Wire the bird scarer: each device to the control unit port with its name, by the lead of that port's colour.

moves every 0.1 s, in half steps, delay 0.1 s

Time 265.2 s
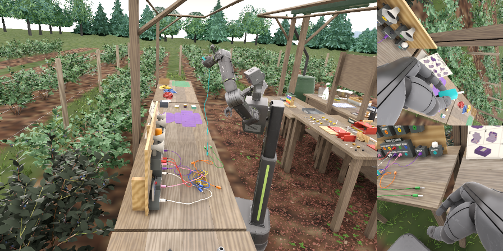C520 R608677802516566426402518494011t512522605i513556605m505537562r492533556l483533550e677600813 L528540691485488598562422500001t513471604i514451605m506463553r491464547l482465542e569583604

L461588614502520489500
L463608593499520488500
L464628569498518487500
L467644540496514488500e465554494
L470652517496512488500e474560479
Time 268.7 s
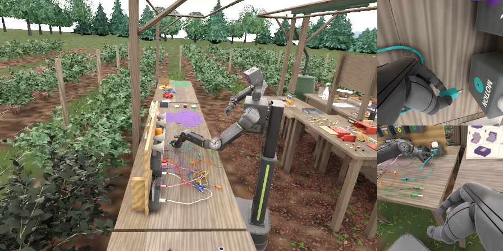C520 R608677802516566426402518494011t512522605i513556605m505537562r492533556l483533550e677600813 L476720727433520571488402517001t516471604i514451605m506463553r491464547l482465542e563684657

L484496495499494498500
hold
hold
hold
hold
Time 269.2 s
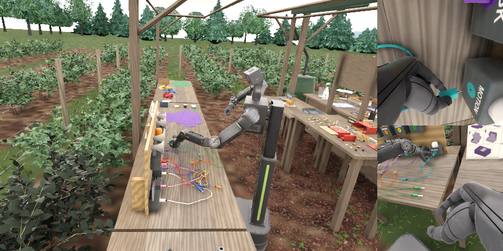C520 R608677802516566426402518494011t512522605i513556605m505537562r492533556l483533550e677600813 L473720727431522569487402517001t515471604i514451605m506463553r491464547l482465542e562682659

hold
hold
L500498497
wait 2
L498498497500502507500
L495500496501502514500
L491502494500504520500
L491502494498504521500
L492502496499502516500
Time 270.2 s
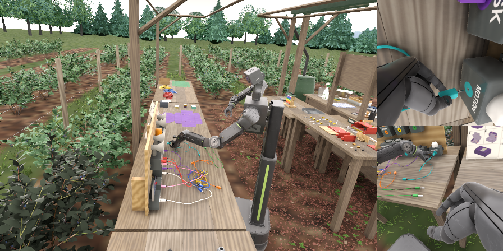C520 R608677802516566426402518494011t512522605i513556605m505537562r492533556l483533550e677600813 L472720727430516570495402517001t515471604i514451605m506463553r491464547l482465542e562683658

L492504499
L493504500
L493502500
L492500499
L492496496
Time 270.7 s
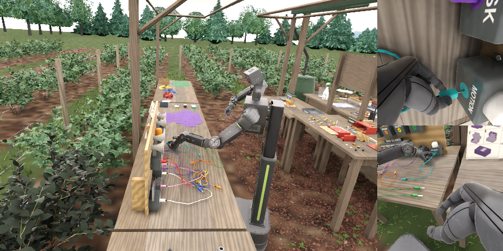C520 R608677802516566426402518494011t512522605i513556605m505537562r492533556l483533550e677600813 L470721727430513570499402518001t515471604i514451605m506463553r491464547l482465542e562683659

L492496496
L495496496500500497500
hold
L496498498
hold
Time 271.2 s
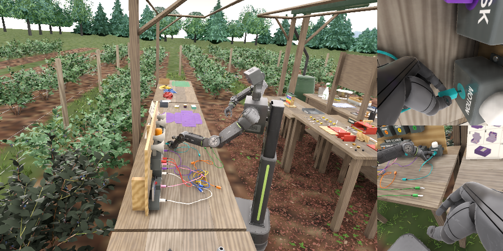C520 R608677802516566426402518494011t512522605i513556605m505537562r492533556l483533550e677600813 L469720726430514570498402518001t514471604i514451605m506463553r491464547l482465542e561682659

hold
L499498498
hold
Lt503479491i504522490
L494496499500500497500t503476489i504524488
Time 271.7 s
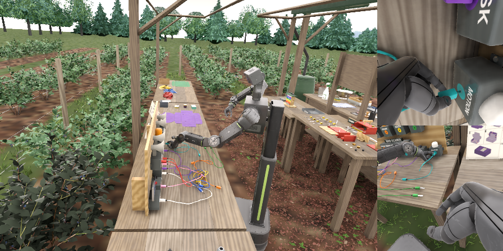C520 R608677802516566426402518494011t512522605i513556605m505537562r492533556l483533550e677600813 L469720726430514570498402518001t514471604i514451605m506463553r491464547l482465542e561681660

L492496499500498493500
L489494498500498490500
L484494499502498489500t504476489i505525487
L484496499502498489500
L484494499502498489500
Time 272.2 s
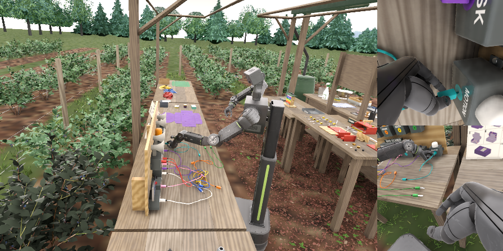C520 R608677802516566426402518494011t512522605i513556605m505537562r492533556l483533550e677600813 L468720726431519569491402517001t512470603i513451605m506463553r491464547l482465542e559679662

L482494499502498489500
L480494500502498489500
L479496498501498492500
L479498498501498494500t505477489
L480498497
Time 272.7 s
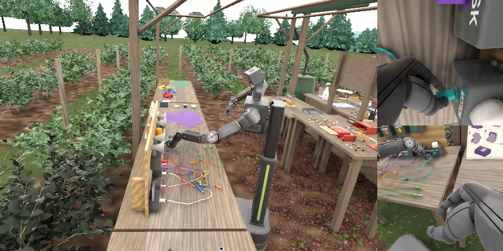C520 R608677802516566426402518494011t512522605i513556605m505537562r492533556l483533550e677600813 L466720726431523569484403517000t509469603i513450605m506463553r491464547l482465542e556674664

L486498498
L487498500
L487498500
hold
hold
hold
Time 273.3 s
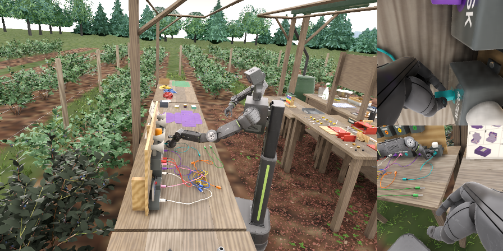C520 R609677802516566426402518494011t512522605i513556605m505537562r492533556l483533550e677600813 L465720726431523569483403517000t507469602i513450605m506463553r491464547l482465542e555673665

L502498499
L513498500t506483493i504520491
L514498499t502494499i501507498
L512498499500500500500t499500500i500499500
Lt499500499
L507496500t499501499i500498500
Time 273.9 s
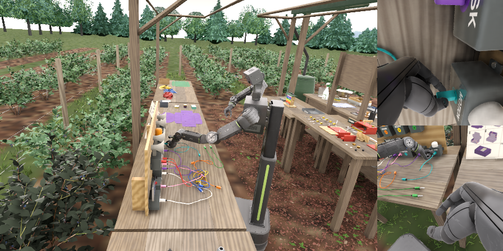C520 R607677802516566426402518494011t512522605i513556605m505537562r492533556l483533550e677600813 L466720726431523568484403517002t508471603i513449605m506463553r491464547l482465542e557676663

Lt499501499i500498499
Lt499503500i500497500
hold
R499500498 L504498495
R482504506502508503500 L507494482501502502500t502502501m500501504r500500501l500501503
